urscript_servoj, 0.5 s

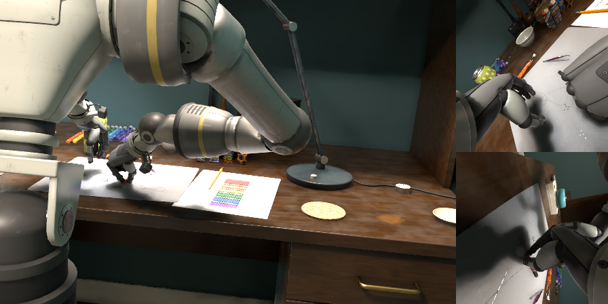R joints 66 36 -82 109 28 -41 -16, 558 11 13, 53 -2 -85, 3 100 0, 0, tips 12 30 105, 13 47 106, 5 38 52, -8 36 47, -18 35 43. L joints 57 37 -58 113 26 -79 51, 588 96 54, -6 1 -100, -99 16 7, 42, tips 13 -12 104, 18 -66 106, 3 -67 106, -10 -67 102, -23 -69 92. Torso joints 191. Camera -557 -346 425, 96 9 -27, 11 -99 6
servoj([1.1443, 0.6269, -1.4229, 1.9088, 0.4910, -0.7149, -0.2739]) # right
rq_move(255) # right
set_thumb([0.012, 0.030, 0.105]) # right
set_index([0.013, 0.047, 0.106]) # right
set_middle([0.005, 0.038, 0.052]) # right
set_ring([-0.008, 0.036, 0.047]) # right
set_little([-0.018, 0.035, 0.043]) # right
servoj([1.0011, 0.6477, -1.0067, 1.9709, 0.4457, -1.3758, 0.8983]) # left
rq_move(122) # left
set_thumb([0.013, -0.012, 0.104]) # left
set_index([0.018, -0.066, 0.106]) # left
set_middle([0.003, -0.067, 0.106]) # left
set_ring([-0.010, -0.067, 0.102]) # left
set_little([-0.023, -0.069, 0.092]) # left
set_torso([0.191])

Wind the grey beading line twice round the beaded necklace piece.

servoj([1.1441, 0.6267, -1.4237, 1.9077, 0.4910, -0.7145, -0.2745]) # right
rq_move(160) # right
set_thumb([0.012, 0.009, 0.104]) # right
set_index([0.012, 0.070, 0.104]) # right
set_middle([0.005, 0.037, 0.062]) # right
set_ring([-0.008, 0.035, 0.052]) # right
set_little([-0.018, 0.034, 0.047]) # right
set_thumb([0.013, -0.012, 0.105]) # left
